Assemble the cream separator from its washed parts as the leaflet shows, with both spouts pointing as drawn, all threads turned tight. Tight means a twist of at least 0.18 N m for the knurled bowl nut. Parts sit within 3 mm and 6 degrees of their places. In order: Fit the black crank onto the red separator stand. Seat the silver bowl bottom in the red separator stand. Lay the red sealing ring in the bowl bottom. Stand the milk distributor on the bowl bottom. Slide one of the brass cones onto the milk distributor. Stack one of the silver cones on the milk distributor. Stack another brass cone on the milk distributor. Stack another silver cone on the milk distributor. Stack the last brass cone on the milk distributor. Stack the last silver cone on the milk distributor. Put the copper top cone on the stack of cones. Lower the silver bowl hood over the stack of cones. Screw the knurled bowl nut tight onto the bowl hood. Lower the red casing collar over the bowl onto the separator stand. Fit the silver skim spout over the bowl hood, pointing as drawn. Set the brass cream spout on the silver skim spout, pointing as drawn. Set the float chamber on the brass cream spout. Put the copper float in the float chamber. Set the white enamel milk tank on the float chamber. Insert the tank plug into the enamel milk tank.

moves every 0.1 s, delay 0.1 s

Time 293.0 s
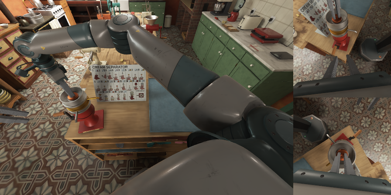C551 R399614347500600500421500562014e485537349 L357618315540586530560500420035e343541211 E468550

R502503499
hold
hold
R502501499500500500520
hold
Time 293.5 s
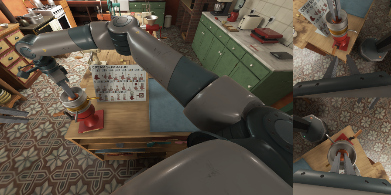C551 R399615347500600500421500562015e485538349 L357618315540586530560500420035e343541212 E468550

hold
hold
R503492500
R504480500
R512471505500500500510
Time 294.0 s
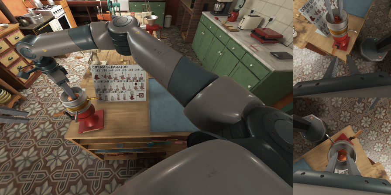C551 R400615346500600500421500562034e485538349 L357618315540586530560500420035e343541211 E468550

R526469511501499500500
R543476519
R558487526501499500500
R567498530501499499500
R572504532501498499500
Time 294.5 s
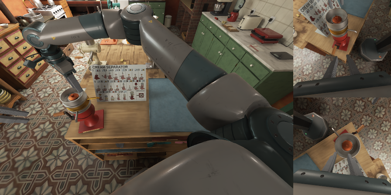C551 R415606354500600502421499561044e500531358 L357618315540586530560500420035e343541212 E468550

R573507531502498498500
R573508531
R572508531502498498500e563499520
R573509532
R573510532501498499500
